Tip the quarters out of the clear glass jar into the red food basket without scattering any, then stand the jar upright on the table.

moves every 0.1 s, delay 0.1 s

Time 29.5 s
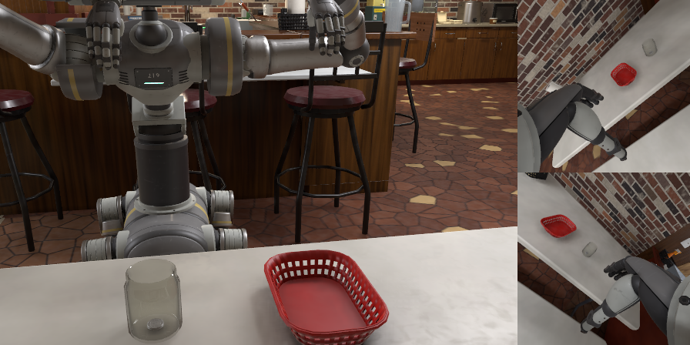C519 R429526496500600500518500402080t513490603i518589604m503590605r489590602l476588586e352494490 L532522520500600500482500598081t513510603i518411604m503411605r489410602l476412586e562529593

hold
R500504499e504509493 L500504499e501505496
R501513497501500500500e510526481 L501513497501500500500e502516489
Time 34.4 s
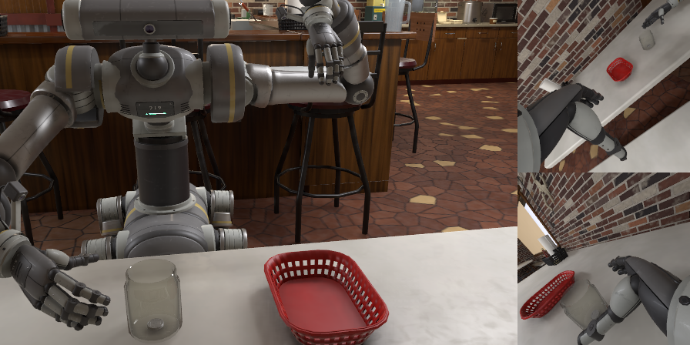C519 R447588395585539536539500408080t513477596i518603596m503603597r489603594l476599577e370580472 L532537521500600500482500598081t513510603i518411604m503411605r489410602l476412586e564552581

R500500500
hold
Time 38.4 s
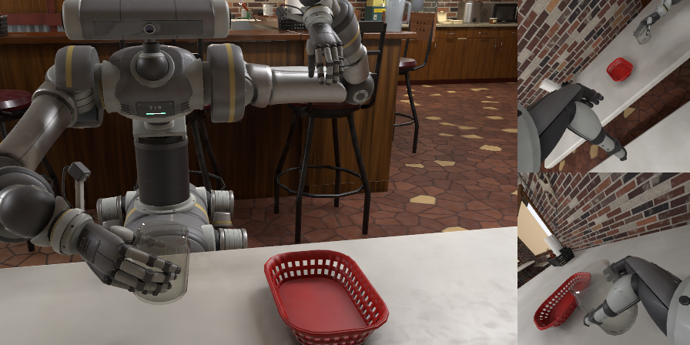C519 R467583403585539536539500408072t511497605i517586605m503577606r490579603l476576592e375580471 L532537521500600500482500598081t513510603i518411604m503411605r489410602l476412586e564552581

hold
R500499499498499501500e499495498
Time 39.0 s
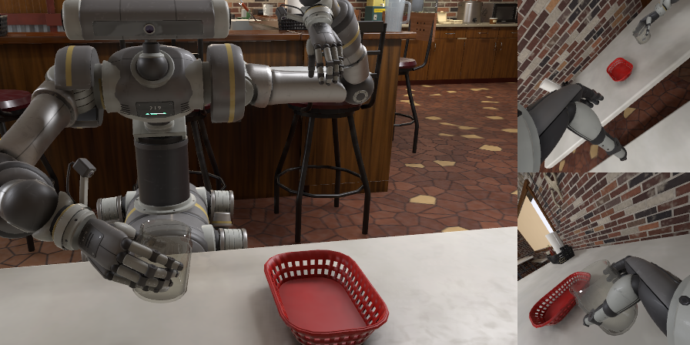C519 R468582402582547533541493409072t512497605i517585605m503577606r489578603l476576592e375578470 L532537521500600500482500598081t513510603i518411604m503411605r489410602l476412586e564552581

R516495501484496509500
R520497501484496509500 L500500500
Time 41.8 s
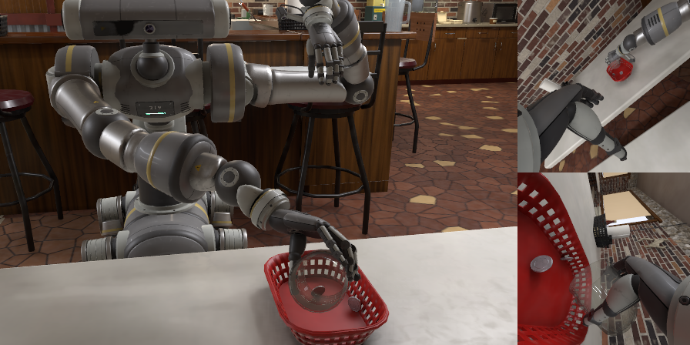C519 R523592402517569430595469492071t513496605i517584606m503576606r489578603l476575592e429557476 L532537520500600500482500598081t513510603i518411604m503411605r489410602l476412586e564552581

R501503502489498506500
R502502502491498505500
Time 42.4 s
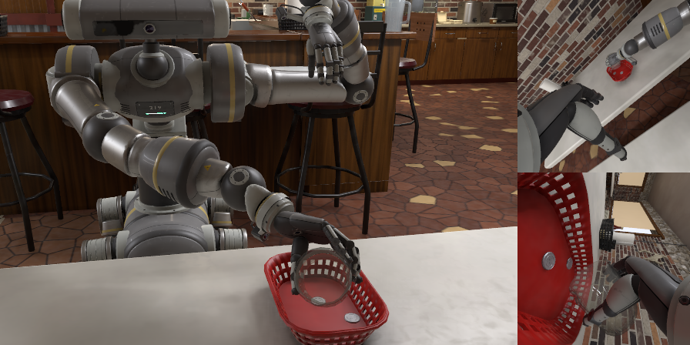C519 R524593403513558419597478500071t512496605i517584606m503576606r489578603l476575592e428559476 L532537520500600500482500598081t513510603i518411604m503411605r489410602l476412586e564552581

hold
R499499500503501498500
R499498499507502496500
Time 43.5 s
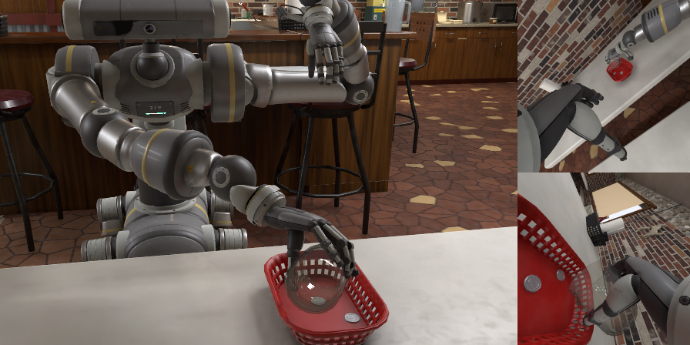C519 R522590402522579442590461481071t512496605i517584606m503576606r489578603l476575592e428557475 L532537520500600500482500598081t513510603i518411604m503411605r489410602l476412586e564552581

R490492499515504491500
R486491500516504491500
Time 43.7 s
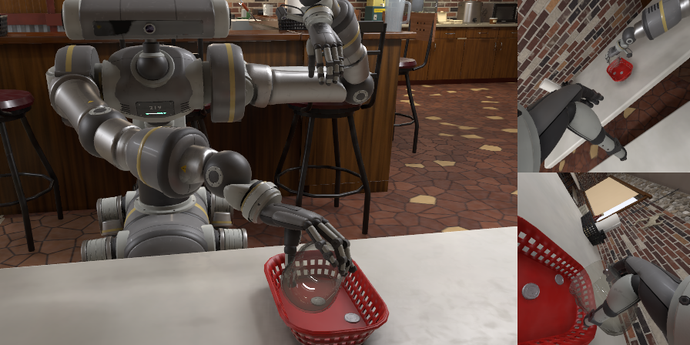C519 R521589402526585453586458471072t511496605i517585605m503576606r490578603l476575592e427557475 L532537520500600500482500598081t513510603i518411604m503411605r489410602l476412586e564552581

R482491500516504491500e474498487
R479491500515504491500e471496487
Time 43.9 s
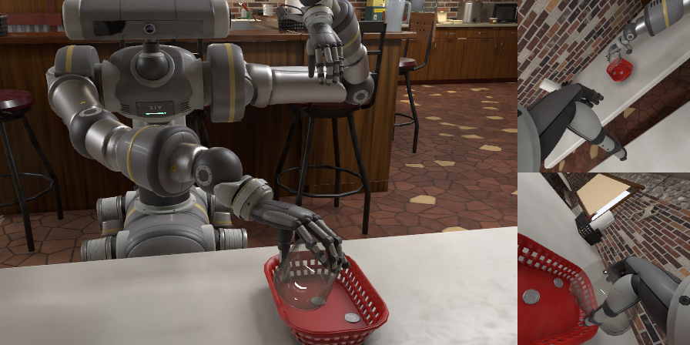C519 R518587403530588463582456464072t511496605i517585605m503576606r490578603l476575592e423557473 L532537520500600500482500598081t513510603i518411604m503411605r489410602l476412586e564552581

R476493499515504491500e469498488
R474492500515503491500
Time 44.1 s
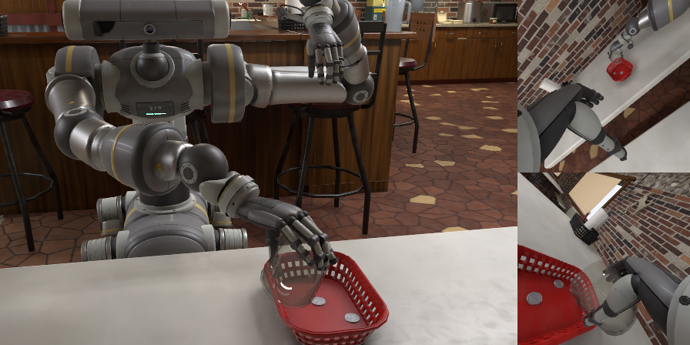C519 R514586403536589472578455456072t511496605i517585605m503576606r490578603l476575592e416556470 L532537520500600500482500598081t513510603i518411604m503411605r489410602l476412586e564552581

R471495499516503491500t501537499r500494501
R470496498516504491500
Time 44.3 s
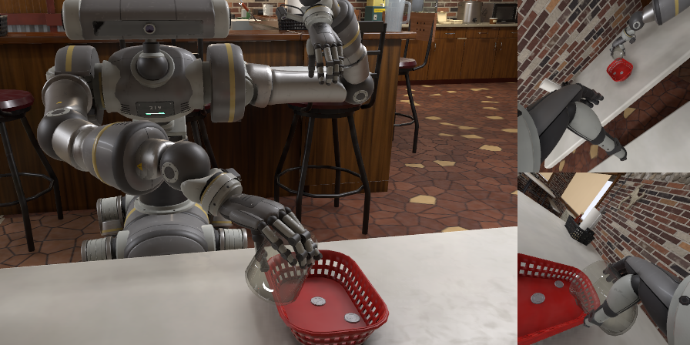C519 R509584403541589481573455449072t511496605i517585605m503576606r490578603l476575592e410556467 L532537521500600500482500598081t513510603i518411604m503411605r489410602l476412586e564552581

R469496499515504492500
R468497499515504492500t502537500i500482503r500496500
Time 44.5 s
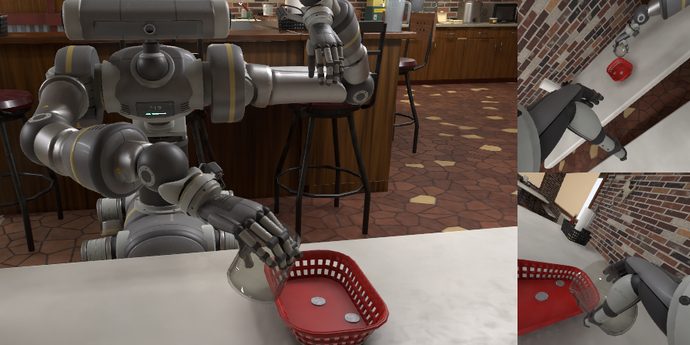C519 R502583403547588490569457441072t511496605i517585606m503576606r489578603l476575592e402558466 L532537520500600500482500598081t513510603i518411604m503411605r489410602l476412586e564552581

R467497498516504491500
R467498497516503491500e470508500
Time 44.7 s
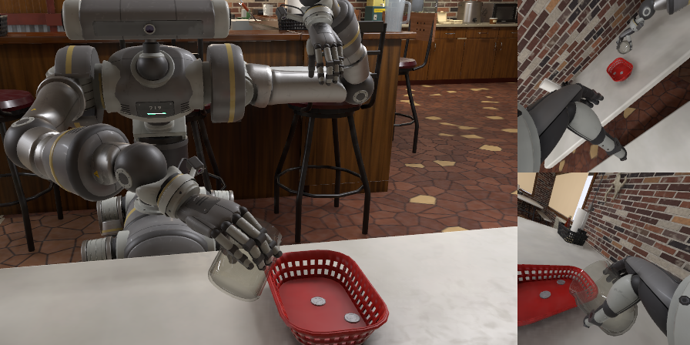C519 R497582403550586497566459437072t511496605i517585606m503576606r489578603l476575592e395560465 L532537521500600500482500598081t513510603i518411604m503411605r489410602l476412586e564552581

R467498497515503491500
R468499497515504491500
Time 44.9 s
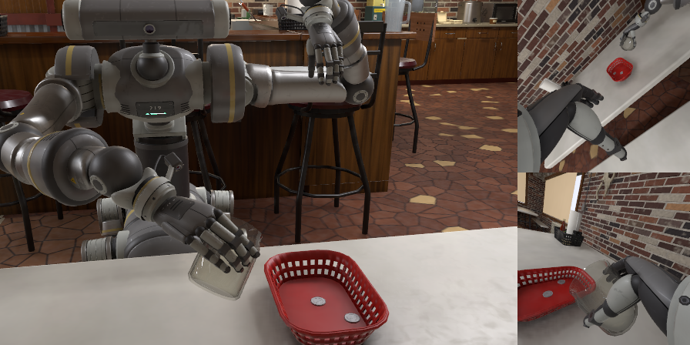C519 R490582403556582505561463430072t511496605i518585606m503576606r489578603l476575592e389562465 L532537520500600500482500598081t513510603i518411604m503411605r489410602l476412586e564552581

R469500498516504491500
R471501498516504491500
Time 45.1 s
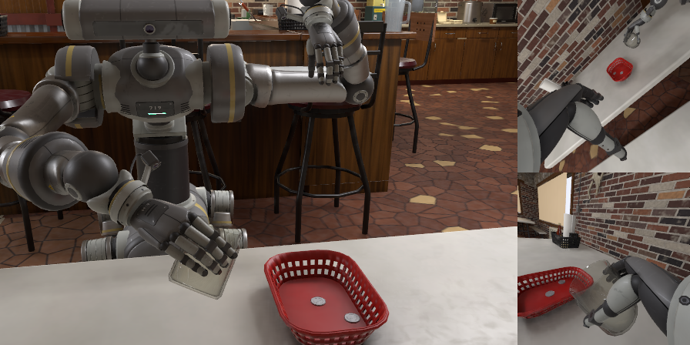C519 R482581402564576514555468423072t511496605i518585606m503576606r489578603l476575592e383564466 L532537521500600500482500598081t513510603i518411604m503411605r489410602l476412586e564552581

R473504498516504491500t503537500i499483503r500495500
R476508498515504492500
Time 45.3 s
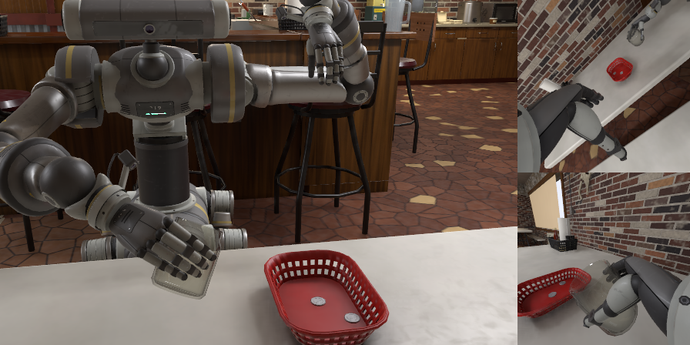C519 R476581402569569521551474418072t511496605i518585606m503576606r489578603l476575592e378567467 L532537520500600500482500598081t513510603i518411604m503411605r489410602l476412586e564552581

R479514498515503492500
R482518499515503491500
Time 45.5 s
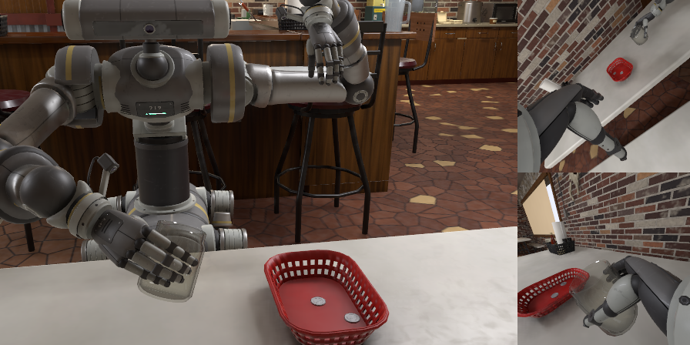C519 R470583402574562526547481414072t512496605i517586605m503576606r489578603l476575592e375570468 L532537520500600500482500598081t513510603i518411604m503411605r489410602l476412586e564552581

R486523499516504491500e493517507
R490524499515504491500e497516506
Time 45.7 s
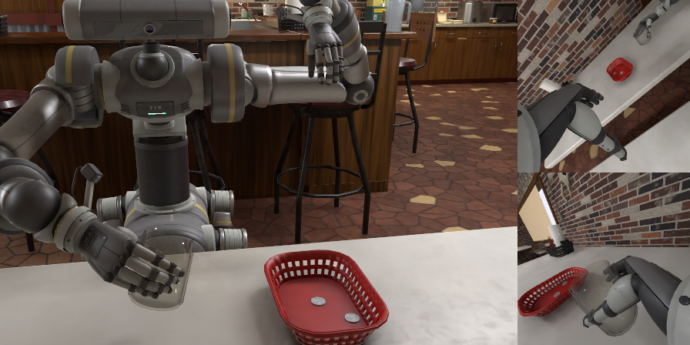C519 R467586402578554531544488411072t512496605i517586605m503576606r489578603l476575592e373574469 L532537520500600500482500598081t513510603i518411604m503411605r489410602l476412586e564552581

R494523500511503494500
R498521500507502496500
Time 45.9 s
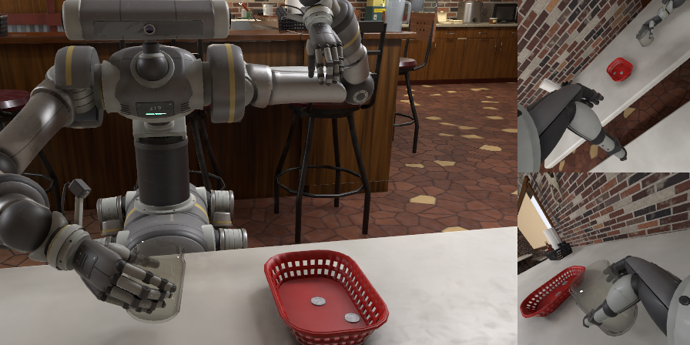C519 R464591402583544534540495409072t512496605i517586605m503576606r489578603l476575592e372577471 L532537520500600500482500598081t513510603i518411604m503411605r489410602l476412586e564552581

R500514500
R500510500501500500500
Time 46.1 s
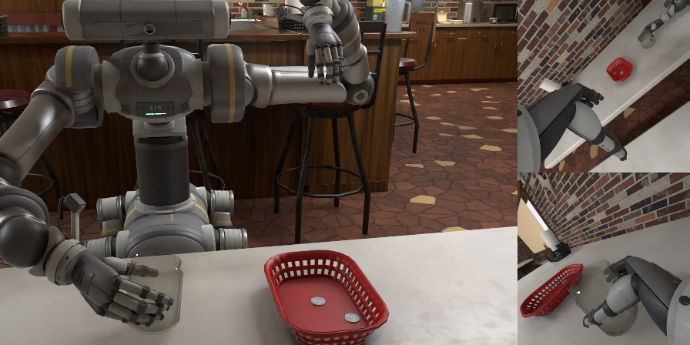C519 R464596402585540535539499408072t512496605i517586605m503576606r489578603l476575592e373580472 L532537520500600500482500598081t513510603i518411604m503411605r489410602l476412586e564552581

hold
hold
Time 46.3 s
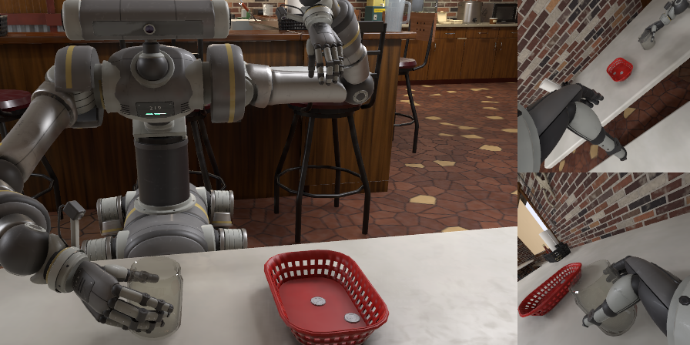C519 R464597402585539535539500408072t512496605i517586605m503576606r489578603l476575592e373581472 L532537520500600500482500598081t513510603i518411604m503411605r489410602l476412586e564552581

hold
R501503501t501519502i500491502m500492499r500497500
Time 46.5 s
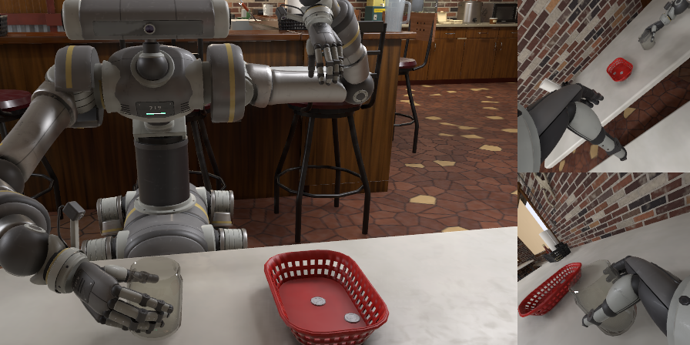C519 R464598402585539535539500408073t513495605i517586605m504576606r489578603l476575592e373582472 L532537521500600500482500598081t513510603i518411604m503411605r489410602l476412586e564552581

Rt499500500i499500500m499500500r499500500
Ri499500500m500501500r500501500l500501500
Rt499500500i499500500
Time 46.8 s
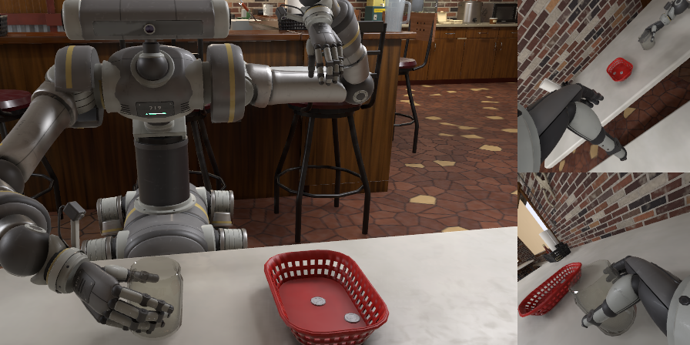C519 R464598402585539535539500408074t513495605i517587605m504576606r489578603l476575592e373582472 L532537521500600500482500598081t513510603i518411604m503411605r489410602l476412586e564552581

Rt500501500i501500500m500501500r500501500l500502499
Rt500501500i500501500m500501500r500502500
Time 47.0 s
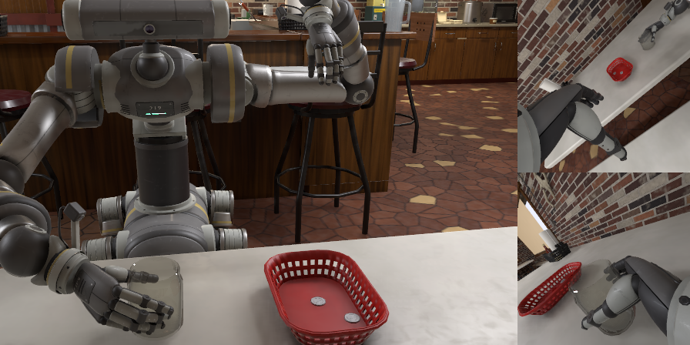C519 R464598402585539536539500408077t513493604i517588605m504578606r489579603l476576592e373582472 L532537521500600500482500598081t513510603i518411604m503411605r489410602l476412586e564552581

Rt500497499i500505497m500505500r500505500l500505498
Rt500492497i500510494m500512499r500513498l499511495
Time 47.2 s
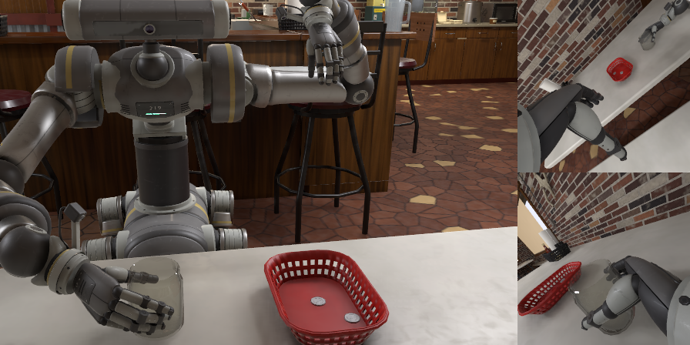C519 R464598402585539536539500408078t513493604i517588605m504578606r489579603l477575592e373582472 L532537521500600500482500598081t513510603i518411604m503411605r489410602l476412586e564552581

Rt500488495i501511494m500516496r500514496l499516492
Rt500493497i501506497l500512493
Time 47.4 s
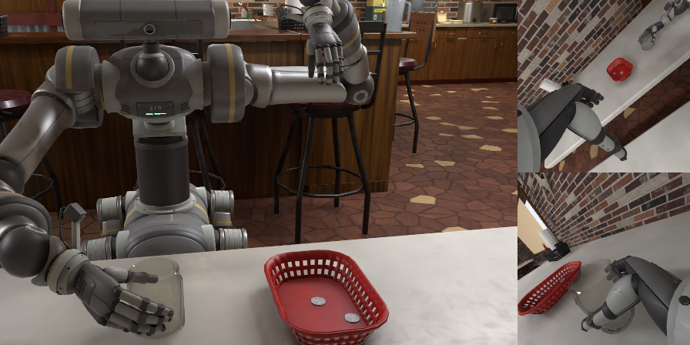C519 R464598402585539536539500408080t513490603i517592602m504584606r489586603l477579590e373582472 L532537521500600500482500598081t513510603i518411604m503411605r489410602l476412586e564552581

Rt500498499i500501500r500505498
Rt500501500i500498501l500504497
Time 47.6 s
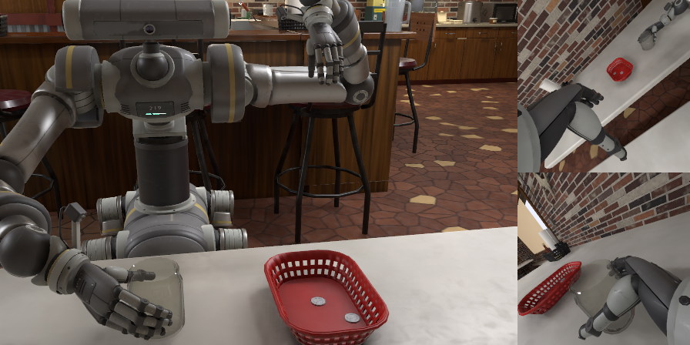C519 R464598402585539536539500408080t513483600i518599599m504594603r489594600l476589585e373582472 L532537521500600500482500598081t513510603i518411604m503411605r489410602l476412586e564552581

R497499498i500497501m500501499
R493497497i500497501
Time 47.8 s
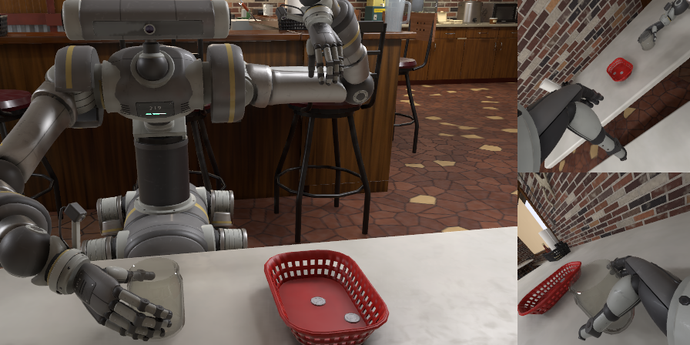C519 R464598402585539536539500408080t513483600i518598599m504595603r489596599l477591583e373582472 L532537521500600500482500598081t513510603i518411604m503411605r489410602l476412586e564552581

R484492493l500501499
R475486490
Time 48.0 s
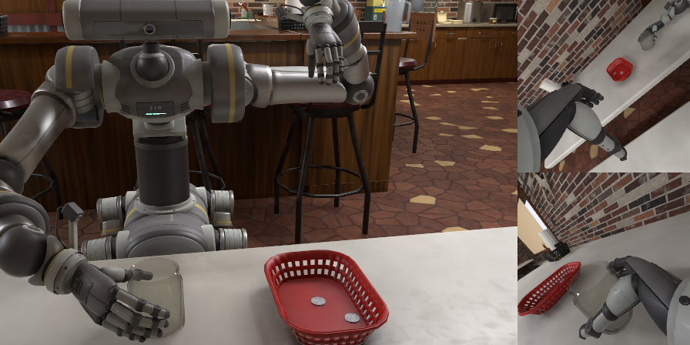C519 R463598401585539536539500408080t513484600i518596600m504596602r489596599l476593582e373581472 L532537520500600500482500598081t513510603i518411604m503411605r489410602l476412586e564552581

R468480487
R465473485
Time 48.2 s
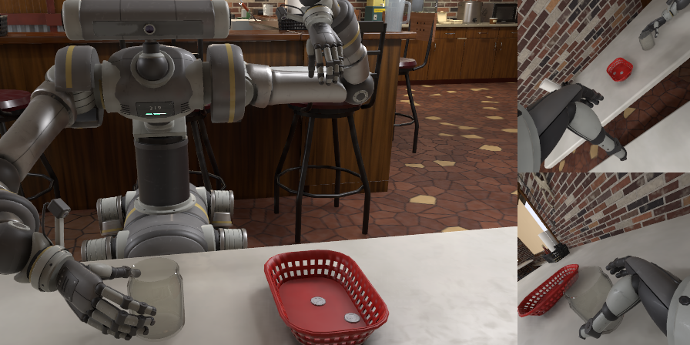C519 R457595399585539536539500408080t513484600i518595600m504596602r489596599l476593582e371580472 L532537520500600500482500598081t513510603i518411604m503411605r489410602l476412586e564552581

R468468486
R475467490e490479496
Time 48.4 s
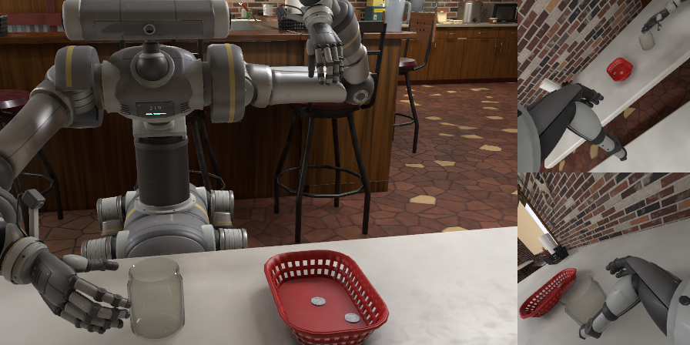C519 R450589396585539536539500408080t513484600i518595600m504596602r489596599l476593582e368577471 L532537520500600500482500598081t513510603i518411604m503411605r489410602l476412586e564552581

R485475494e493483497
R493487497
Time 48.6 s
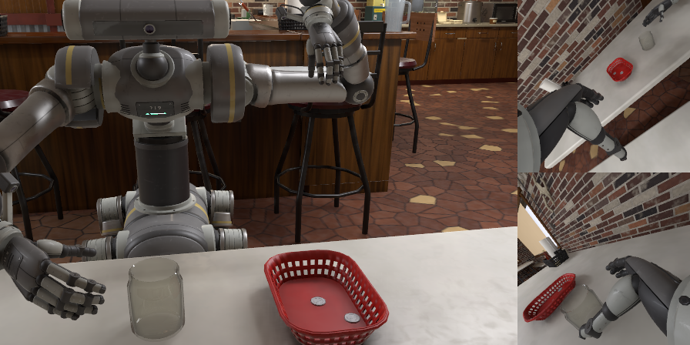C519 R444582394585539536539500408080t513484600i518595600m504596602r489596599l476593582e366573471 L532537520500600500482500598081t513510603i518411604m503411605r489410602l476412586e564552581

hold
hold
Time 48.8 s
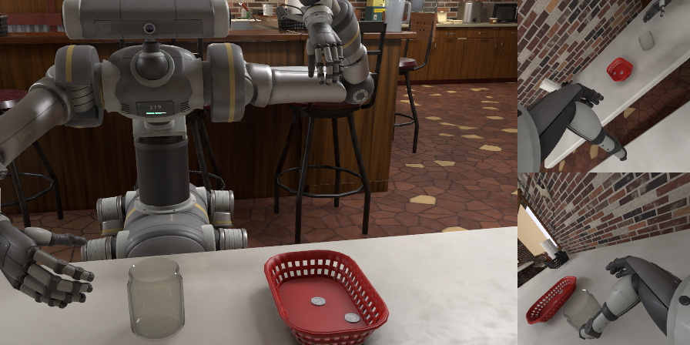C519 R442579393585539536539500408080t513484600i518595600m504596602r489596599l476593582e365571470 L532537521500600500482500598081t513510603i518411604m503411605r489410602l476412586e564552581

hold
hold
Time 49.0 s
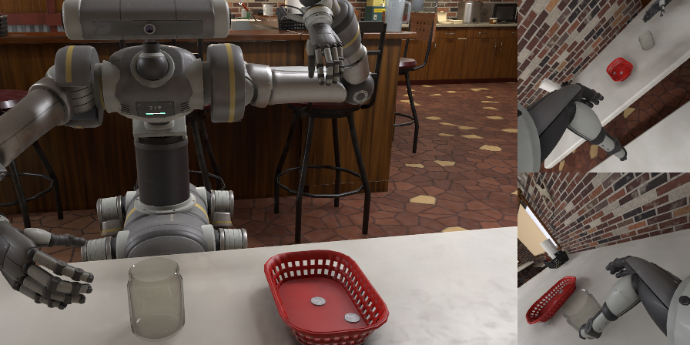C519 R442579393585539536539500408080t513484600i518595600m504596602r489596599l476593582e365571470 L532537520500600500482500598081t513510603i518411604m503411605r489410602l476412586e564552581

hold
hold
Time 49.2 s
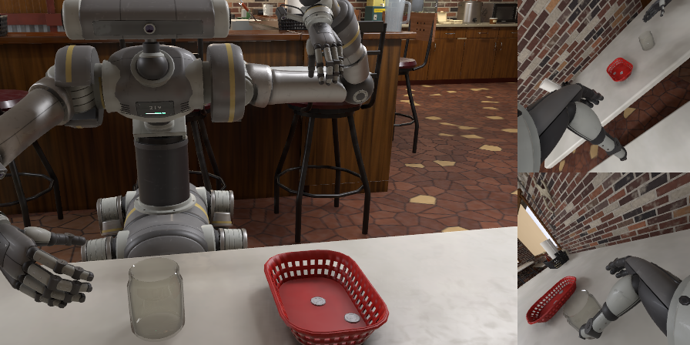C519 R442579393585539536539500408080t513484600i518595600m504596602r489596599l476593582e365571470 L532537521500600500482500598081t513510603i518411604m503411605r489410602l476412586e564552581

hold
hold
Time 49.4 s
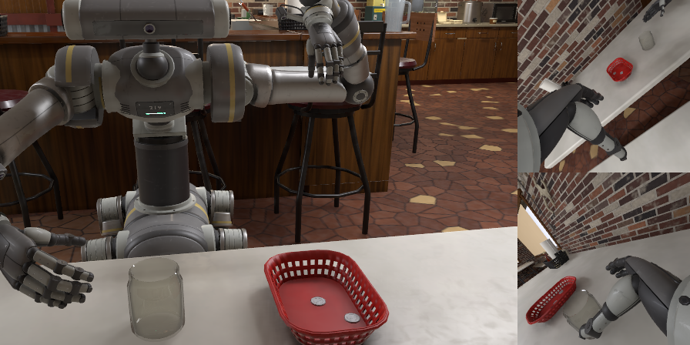C519 R442579393585539536539500408080t513484600i518595600m504596602r489596599l476593582e365571470 L532537520500600500482500598081t513510603i518411604m503411605r489410602l476412586e564552581

hold
hold
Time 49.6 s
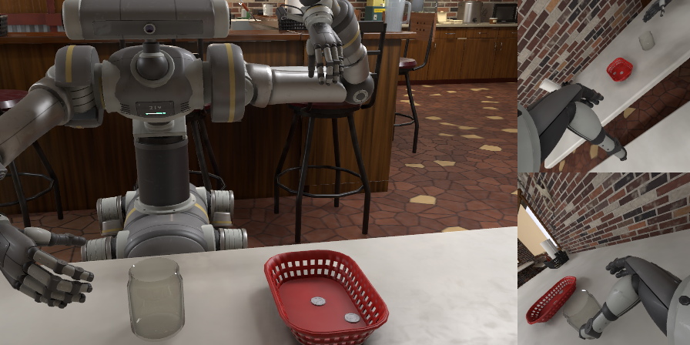C519 R443579393585539536539500408080t513484600i518595600m504596602r489596599l476593582e365571470 L532537520500600500482500598081t513510603i518411604m503411605r489410602l476412586e564552581

hold
hold
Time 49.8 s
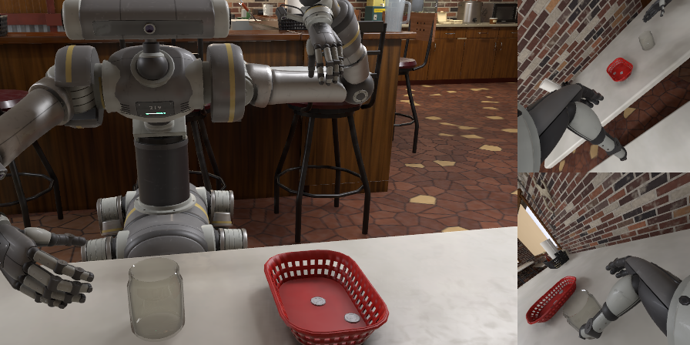C519 R443579393585539536539500408080t513484600i518595600m504596602r489596599l476593582e365571470 L532537520500600500482500598081t513510603i518411604m503411605r489410602l476412586e564552581

done
